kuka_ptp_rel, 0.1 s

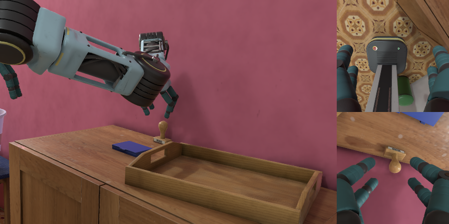R joints 51 55 -31 72 52 -85 -66, 593 -505 125, 35 -15 -92, 40 91 1, 49, tips 19 -33 131, 19 33 131, -19 33 131, -19 -33 131. L joints 89 5 -78 89 -92 102 -6, 407 -62 186, 0 0 -100, 0 -100 0, 112, tips 19 66 131, 19 -66 131, -19 -66 131, -19 66 131. Torso joints 578. Camera -583 -466 346, 98 -6 -19, -5 -100 6

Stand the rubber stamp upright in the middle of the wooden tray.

R: PTP_REL {A1 1.65, A2 -2.28, A3 -0.95, A4 -2.86, A5 -2.16, A6 -0.17, A7 2.35}
R: GRIP(50.1)
